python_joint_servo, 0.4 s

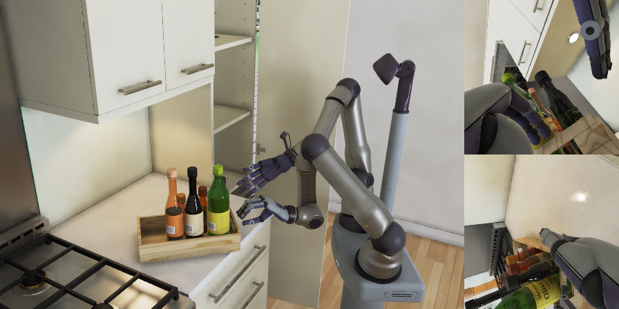R joints -41 10 138 21 -33 111, 449 18 207, 51 83 23, 62 -17 -76, 34, tips 61 114 82, 34 160 105, 5 170 111, -22 161 106. L joints -39 50 138 51 -112 -14, 490 113 71, 88 23 -41, -40 -11 -91, 28, tips 16 -29 137, 24 -73 138, 5 -74 138, -14 -75 134. Camera 475 1464 881, 4 -92 -39, -100 -5 1
right.servo_j([-0.722, 0.176, 2.410, 0.358, -0.569, 1.941])
right.gripper.move(0.034)
right.move_thumb(0.061, 0.114, 0.082)
right.move_index(0.034, 0.160, 0.105)
right.move_middle(0.005, 0.170, 0.111)
right.move_ring(-0.022, 0.161, 0.106)
left.servo_j([-0.678, 0.879, 2.402, 0.884, -1.959, -0.237])
left.gripper.move(0.028)
left.move_thumb(0.016, -0.029, 0.137)
left.move_index(0.024, -0.073, 0.138)
left.move_middle(0.005, -0.074, 0.138)
left.move_ring(-0.014, -0.075, 0.134)

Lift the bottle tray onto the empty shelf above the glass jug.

right.servo_j([-0.726, 0.180, 2.408, 0.366, -0.571, 1.946])
right.move_thumb(0.061, 0.114, 0.081)
right.move_index(0.033, 0.160, 0.105)
left.servo_j([-0.672, 0.884, 2.396, 0.887, -1.963, -0.246])
left.move_index(0.024, -0.074, 0.138)
